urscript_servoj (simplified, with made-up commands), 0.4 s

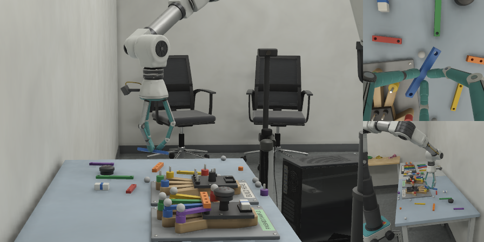R joints 64 81 -98 88 -94 57 -12, 387 -512 104, -1 -1 -100, -94 -34 1, 13, tips 0 -14 198, 10 7 198, -10 7 198. Torso joints 532. Base. Camera 1352 867 458, -60 -78 -16, -79 61 0
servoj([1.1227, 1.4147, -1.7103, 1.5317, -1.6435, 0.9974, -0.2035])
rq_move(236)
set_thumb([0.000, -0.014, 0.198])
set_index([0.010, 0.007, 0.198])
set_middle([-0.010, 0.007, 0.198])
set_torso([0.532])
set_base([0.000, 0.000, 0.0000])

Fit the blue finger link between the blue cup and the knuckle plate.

servoj([1.2065, 1.3108, -1.7794, 1.6445, -1.7350, 1.0364, -0.3147])
rq_move(254)
set_thumb([0.000, -0.011, 0.198])
set_index([0.009, 0.005, 0.197])
set_middle([-0.009, 0.005, 0.197])
set_base([0.000, 0.000, -0.0001])
